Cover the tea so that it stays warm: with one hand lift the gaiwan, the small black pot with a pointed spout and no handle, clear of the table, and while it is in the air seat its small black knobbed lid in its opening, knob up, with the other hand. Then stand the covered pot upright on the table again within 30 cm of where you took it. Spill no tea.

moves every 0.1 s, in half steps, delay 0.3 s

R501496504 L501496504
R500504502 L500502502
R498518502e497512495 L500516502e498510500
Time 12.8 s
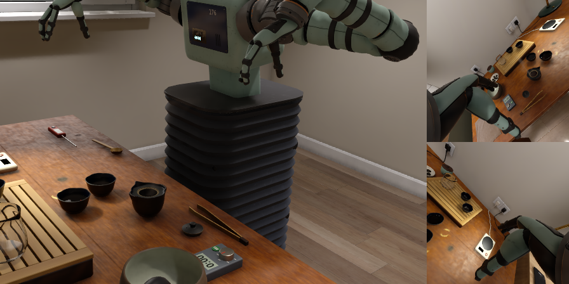C520 R416549541500600500421500439081t513490603i518589604m503590605e406510625 L527555487500600500579500561081t513510603i518411604m503410605e608540528

R498534502e495520497 L498532502e497520503
R498548502500500498500e489532493 L498544502500500498500e497534503
R498550502e487538493 L498548502e495544503
R500546502e490536491 L500546502e497546505
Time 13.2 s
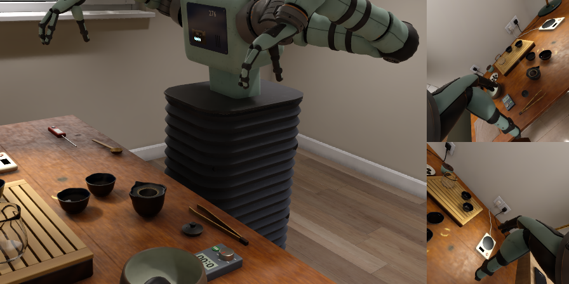C520 R415552541500600500421500439081t513490603i518589604m503590605e406511625 L527559487500600500579500561081t513510603i518411604m503410605e608541528

R502542502e490534491 L502542502e497542505
R503534505e490532491 L503534505e495538503
R503528505e492528492 L501530504e495534503
R501530504e492526492 L501532504e495532505
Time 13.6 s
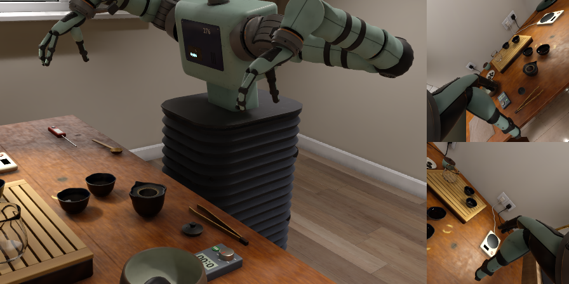C520 R415564540501600500421501439081t513490603i518589604m503590605e403519624 L527570487501600501579499561081t513510603i518411604m503410605e608550530

R501530504e491526494 L501532504e496534507
R503516505e495518495 L502520502500500502500e496528509
R503502505500500502500e502502498 L503504505e498510508
R503492505 Le500498502
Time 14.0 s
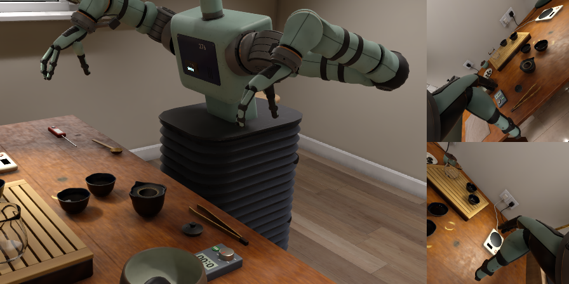C520 R415572540501600500421501439081t513490603i518589604m503590605e401526623 L527579487501600501579499561081t513510603i518411604m503410605e607558531

hold
hold
hold
R498502502
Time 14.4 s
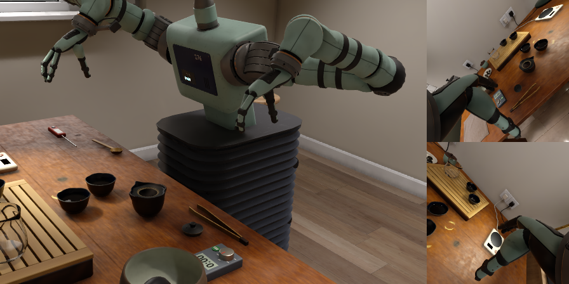C520 R416573541500600500421500439081t513490603i518589604m503590605e401526623 L527580487500600500579500561081t513510603i518411604m503410605e607561533

hold
Li501500500
Li502500500m501500500
Lm502500500
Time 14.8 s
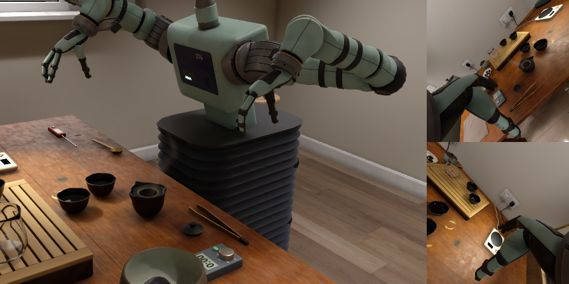C520 R416574541500600500421500439081t513490603i518589604m503590605e401526623 L527580487500600501579500561081t513510603i518411604m503410605e607561533

hold
hold
hold
hold
R520516486493500496500 L489506495498502500500t500499500i500504501m500502500e490510481
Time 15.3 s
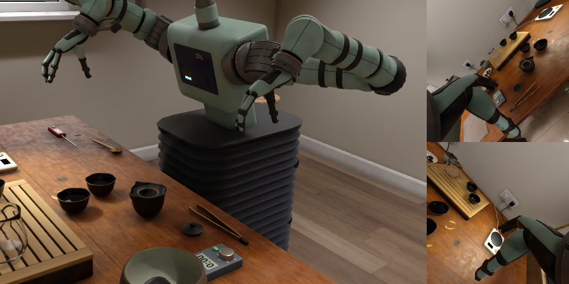C520 R416573541500600500421500439081t513490603i518589604m503590605e401526623 L527580487500600500579500561081t513510603i520411604m505411605e607561533

R540536468486500491500 L474514486498504500500t500493501i500510501m500507500e481518465
R543542463479500483500 L464522479500512500500t500488501i500514501m500512500e475514457
R540540466474500478500 L458526476500518500500t500485501i500512500m500512500
R540540468470500477500 L456528478500520502500t500487500i500511500m500512500
R542540468470498477500 L456530478500522502500t500488500i500510500m500512500
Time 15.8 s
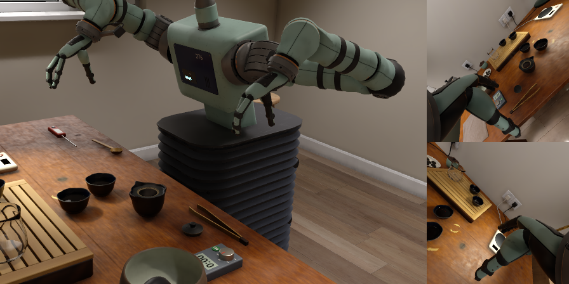C520 R420578537503600495421500439081t513490603i518589604m503590605e401529620 L524582486500600500580500560081t513508604i520416605m505413605e605563530

R542540468470498477500 L458532476498522500500t500494500i500504500m500511500
R542540467468500476500 L458532476498522500500t500495500i500504500m500505500
R542542467468500476500 L458534478500522502500t500498500m500501500
R540542466470500477500 L460536479498522502500t500488499i500507499m500504499
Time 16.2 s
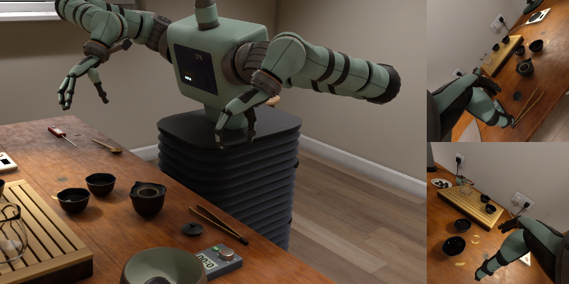C520 R430587528520595476421501438081t513490603i518589604m503590605e399540616 L515589480500600501588499547050t513492605i520431606m505428605e599564521

R540542466470500477500 L462538479498522502500t500500499i500501500m500501500
R541542464468500476500 L466540480500522502500t500490499i500505499m500506499
R541544464468500476500 L467544482500522502500t500504500i500498500m500499500
R541544464468500476500 L471548485498522502500
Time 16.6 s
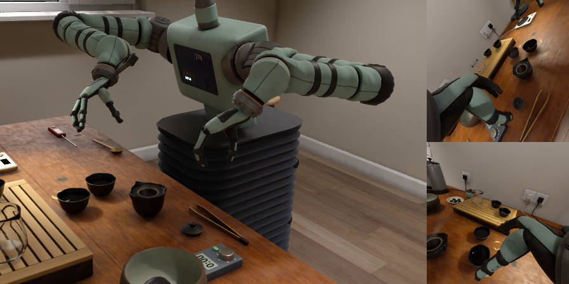C520 R440596519535582456422501438081t513490603i518589604m503590605e398555613 L505598474501600500595499531039t513486605i520435605m505434605e592562513

R541542464468500476500e534618495 L476550488498520502500
R541542464470500479500e549632501 L483548492500518502500
R539542464477500483500e560616497 L491540496500512502500
R535540465482500488500e558578490 L496530499
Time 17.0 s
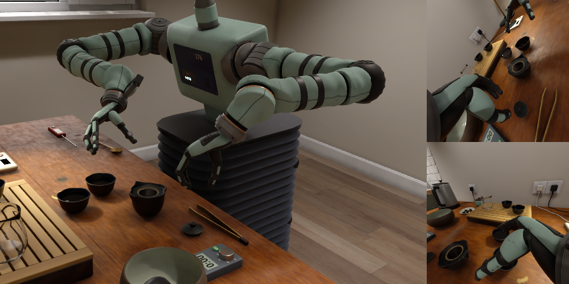C520 R449606510549563440422501438081t513490603i518589604m503590605e401576610 L498609469501600500599499514035t513484604i520437605m505436605e584559506

R521524478e535540491 L502516502
Re513514497 L503502503498500500500
L501496504
hold
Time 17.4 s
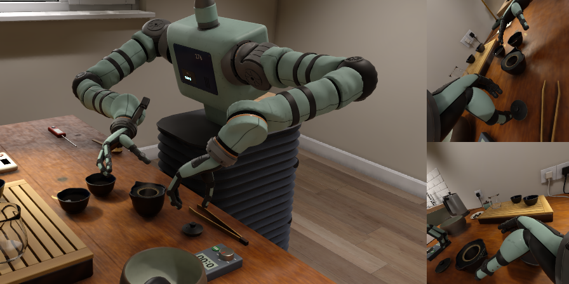C520 R458615501556545431423500437081t513490603i518589604m503590605e412598608 L495619467500600500600500505039t513486604i520435605m505435605e579557503

hold
hold
R500494502 L503494505
L503492507
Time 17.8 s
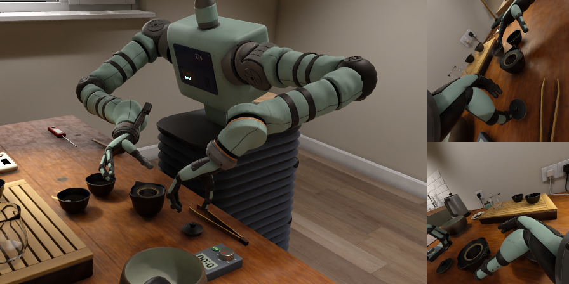C520 R459616500556544430422500437081t513490603i518589604m503590605e414600608 L495620467500600499600500505039t513486604i520435605m505435605e579557503

R499494504 L503492507
hold
hold
R504498501 L501496504t500499500
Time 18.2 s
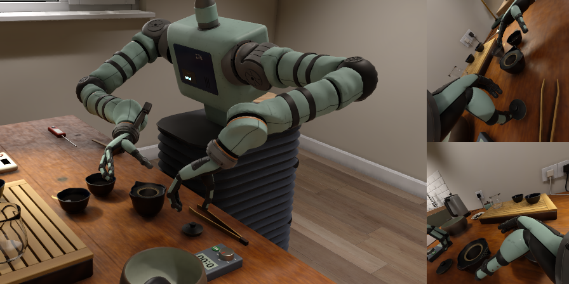C520 R459616500556544430422500437081t513490603i518589604m503590605e414600608 L495619468500600499600500505039t513486604i520435605m505435605e579557503

R514506493 L503506505t500495500i500504500m500504500
R522516483 L505516507
R527522473500502498500 L503522505502502500500i500504500m500504500
R529526470e542506470 L503526505t500496500i500504500m500504500
R529528470e542502470 L501526504i500504500m500504500e491506494
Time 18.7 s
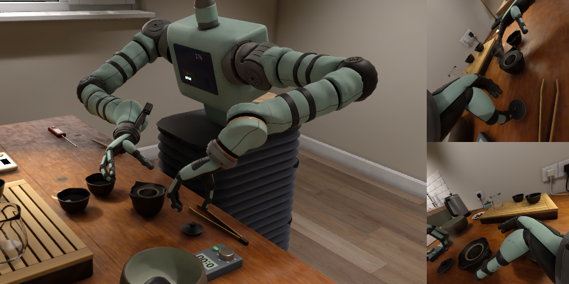C520 R460617499556544430422500437081t513490603i518589604m503590605e415600607 L495620468500600499600500505037t513485604i520436605m505435605e580558503

R527524473e543502475 L501524504t500499500i500501500m500501500
R521516480e533498479 L501514504t501490498i500505499m500505499
R515510487e522494483 L503508505t500499500i501500500m500500501
R508504494e513494489 Lt501490498i500505499m500505499
